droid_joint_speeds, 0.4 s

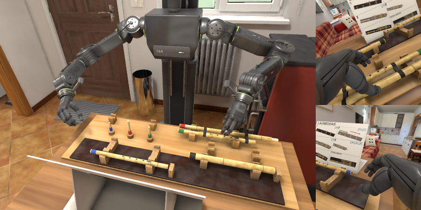R joints 36 57 -36 87 93 -34 11, 614 -276 122, 21 64 -74, 97 -1 26, 28, tips 13 19 104, 20 61 106, 5 59 105, -8 34 55, -18 33 50. L joints 13 75 -25 118 63 -43 44, 483 292 88, 5 -36 -93, -100 0 -5, 59, tips 13 -3 104, 20 -75 105, 5 -75 105, -8 -34 55, -17 -33 50. Torso joints 651. Base. Camera 1132 227 632, -78 -25 -57, -27 96 -4

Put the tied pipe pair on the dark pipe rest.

[0.00, 0.00, 0.00, 0.00, 0.00, 0.00, 0.00, 0.26, 0.000, -0.065, -0.005, -0.015, 0.063, -0.005, 0.001, -0.049, -0.093, 0.000, 0.000, 0.000, 0.000, 0.000, 0.000, 0.00, 0.00, 0.00, 0.00, 0.00, 0.00, 0.00, 0.27, 0.000, 0.000, 0.000, 0.000, 0.000, 0.000, 0.000, 0.000, 0.000, 0.000, 0.000, 0.000, 0.000, 0.000, 0.000, 0.000, 0.000, 0.000, 0.000]
